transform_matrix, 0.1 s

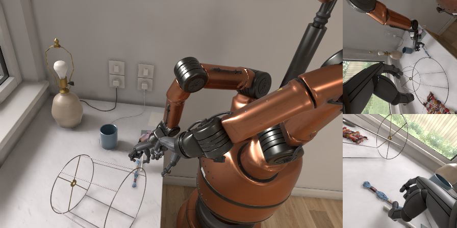R 463 -14 804, 6 34 -94, 100 -2 6, 17, tips 14 19 91, 14 60 91, 6 37 62, -8 34 55. L 387 268 1139, 37 20 -91, -40 91 3, 50, tips 12 -8 104, 20 -70 106, 6 -71 106, -9 -34 55. Camera 416 737 1688, -6 -79 -62, -99 -2 12
right matrix: 0.002 0.998 0.063 0.463 0.941 -0.023 0.337 -0.014 0.338 0.059 -0.939 0.804; gripper: 0.017; thumb: 0.014 0.019 0.091; index: 0.014 0.060 0.091; middle: 0.006 0.037 0.062; ring: -0.008 0.034 0.055
left matrix: -0.835 -0.404 0.375 0.387 -0.354 0.914 0.197 0.268 -0.422 0.032 -0.906 1.139; gripper: 0.050; thumb: 0.012 -0.008 0.104; index: 0.020 -0.070 0.106; middle: 0.006 -0.071 0.106; ring: -0.009 -0.034 0.055

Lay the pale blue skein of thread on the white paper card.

right matrix: 0.003 0.998 0.063 0.463 0.941 -0.024 0.337 -0.015 0.338 0.059 -0.939 0.804
left matrix: -0.833 -0.406 0.374 0.388 -0.356 0.913 0.198 0.270 -0.423 0.032 -0.906 1.140; thumb: 0.013 -0.008 0.104; middle: 0.006 -0.071 0.105
